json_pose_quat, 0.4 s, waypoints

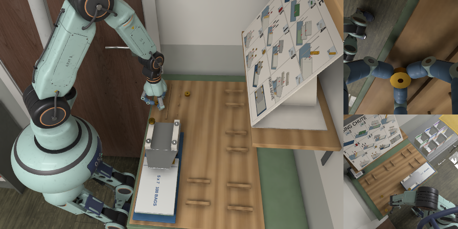R 276 251 16, 0 0 -100, 100 0 0, 20, tips 0 -19 132, 15 8 132, -15 9 132. Base. Camera 482 -574 932, -12 64 -76, 99 11 -6
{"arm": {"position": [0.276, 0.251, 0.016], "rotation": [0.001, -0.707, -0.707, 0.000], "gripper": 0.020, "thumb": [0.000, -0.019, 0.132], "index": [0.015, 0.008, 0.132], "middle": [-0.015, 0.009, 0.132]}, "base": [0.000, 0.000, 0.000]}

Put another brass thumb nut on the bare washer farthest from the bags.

{"arm": {"position": [0.286, 0.234, 0.049], "rotation": [-0.003, -0.578, -0.816, 0.001], "gripper": 0.005, "thumb": [0.000, -0.016, 0.130], "index": [0.011, 0.006, 0.129], "middle": [-0.011, 0.007, 0.129]}}
